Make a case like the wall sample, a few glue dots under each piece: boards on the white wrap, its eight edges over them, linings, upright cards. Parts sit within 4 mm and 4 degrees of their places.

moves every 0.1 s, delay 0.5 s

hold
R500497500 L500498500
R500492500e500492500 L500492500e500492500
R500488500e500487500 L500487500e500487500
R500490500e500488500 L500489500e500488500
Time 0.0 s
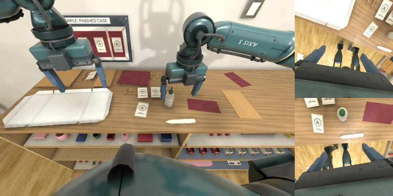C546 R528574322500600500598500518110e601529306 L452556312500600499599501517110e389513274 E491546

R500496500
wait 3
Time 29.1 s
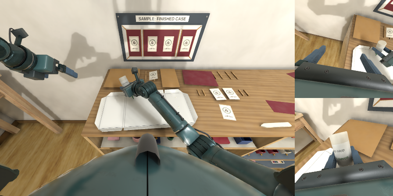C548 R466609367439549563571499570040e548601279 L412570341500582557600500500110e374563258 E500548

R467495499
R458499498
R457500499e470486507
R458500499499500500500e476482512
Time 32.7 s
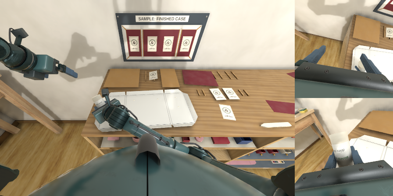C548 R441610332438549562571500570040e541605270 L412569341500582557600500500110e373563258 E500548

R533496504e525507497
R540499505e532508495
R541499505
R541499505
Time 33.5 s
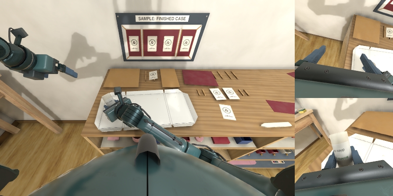C548 R455607334438549562571500571040e550607269 L412569341500582557600500500110e373563258 E500548

R500502500
R500495500
R504489500
R522489502
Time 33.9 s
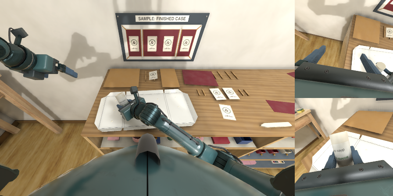C548 R468609335438549562571500571040e564608268 L412569341500582557600500500110e373563258 E500548

R543496503
R553499503
R553499503
R553499504
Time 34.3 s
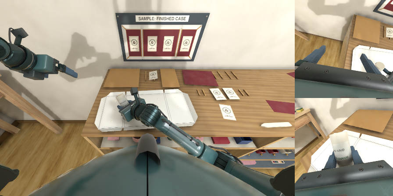C548 R469608335438549562571500570040e564608268 L412569341500582557600500500110e373563258 E500548

R549501503
R530507502
R511512501
R500510500
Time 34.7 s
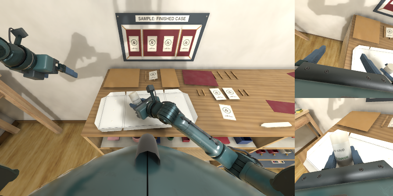C548 R486607336438549562571500571040e578606266 L412569341500582557600500500110e373563258 E500548

R499502500
R500494500
R503488500
R517490500
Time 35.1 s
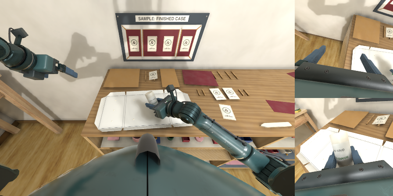C548 R503609337438549562571500571040e596600261 L412569341500582557600500500110e373563258 E500548

R532496501
R540499501
R542500501
R541499501501500500500
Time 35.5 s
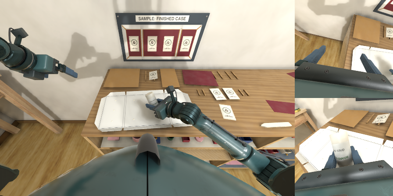C548 R503609337438549562571500571040e596600261 L412569341500582557600500500110e373563258 E500548

R538501501
R524506501
R509512501
R500509500
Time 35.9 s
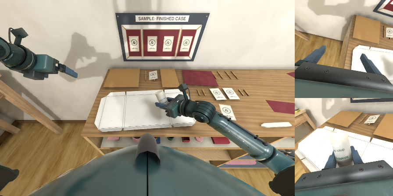C548 R517607338438549562571500571040e606593258 L412569341500582557600500500110e373563258 E500548

hold
R500494499
R500488500
R500490500
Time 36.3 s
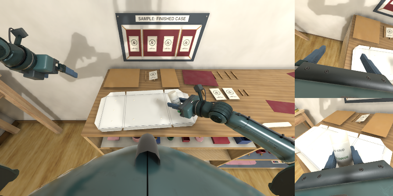C548 R530609338438548562571500571040e618582253 L412569341500582557600500500110e373563258 E500548

hold
hold
hold
R504493500498503502500
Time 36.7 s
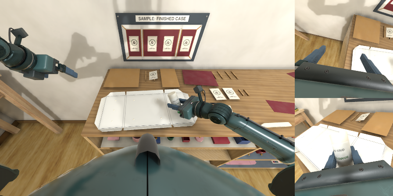C548 R530608338438549562571500571040e618582253 L412569341500582557600500500110e373563258 E500548

R509485501497506505500
R520478503495509508500e511485494
R529474506492513512500
R532478508489518517500
R531486509488522522500
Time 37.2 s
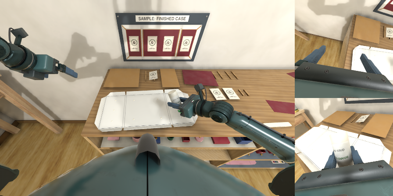C548 R530607338438549562571500571040e619582253 L412569341500582557600500500110e373563258 E500548

R533491511488523523500
R537493513488523524500
R539494512489523524500
R538495511490523524500
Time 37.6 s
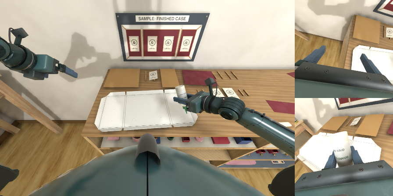C548 R538599340442547566579514560040e623577250 L412569341500582557600500500110e373563258 E500548

R537497510491523526500
R535498508493522527500
R535498507494522527500
R536498506494522527500
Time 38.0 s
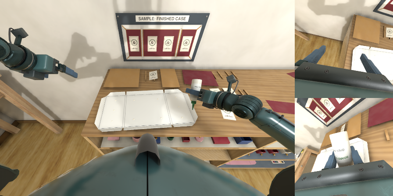C548 R555594345453542578581554521040e623579240 L412569341500582557600500500110e373563258 E500548

R536499505494522527500
R537499505494522528500
R537499504497521528500
R538498503499521529500
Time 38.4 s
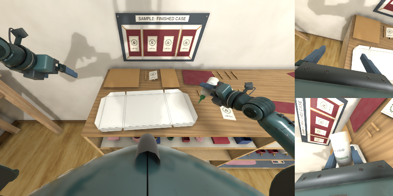C548 R569593348464537586560579491040e618586234 L412569341500582557600500500110e373563258 E500548

R538499502501520529500
R538498501502520528500
R539499500503520529500
R539500499503520529500
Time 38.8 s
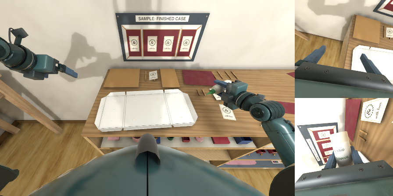C548 R585592351480534592516594469040e607597231 L412569341500582557600500500110e373563258 E500548

R539501497504520529500
R539500496505520529500
R540502496508518528500e477506518
R540502495511518528500e479504518
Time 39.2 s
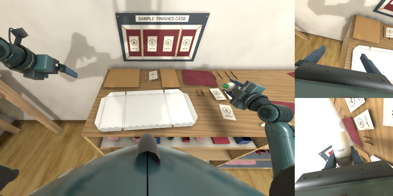C548 R601592352496528596466590472040e594606232 L412569341500582557600500500110e373563258 E500548

R540503493512518528500
R539504493512518528500
R536507493511518527500
R530511494510517525500
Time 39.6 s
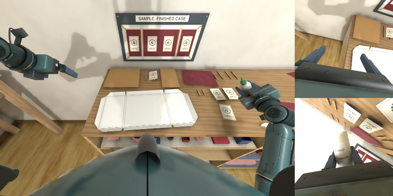C548 R621592351516524596421562497040e579612241 L412569341500582557600500500110e373563258 E500548

R522520495507511516500
R514527497503505506500
R508527498
R503521499
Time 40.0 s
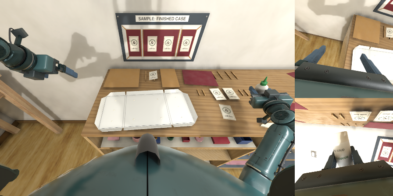C548 R638594348533518593407522529040e569613251 L412569341500582557600500500110e373563258 E500548

R500516500e503501492
R499512500499500500500e503501493
Re502501497
R500501500
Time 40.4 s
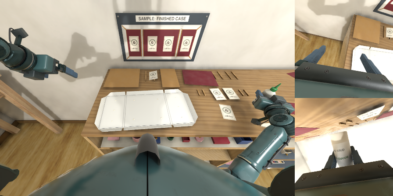C548 R646602346542518589409501542040e566613254 L412569341500582557600500500110e373563258 E500548

hold
hold
R500500500500500500525
hold
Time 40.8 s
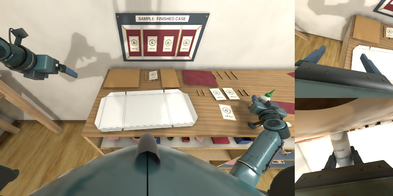C548 R646610346542519589410501543040e567613250 L412569341500582557600500500110e373563258 E500548

hold
hold
hold
hold
R499497497500500500540
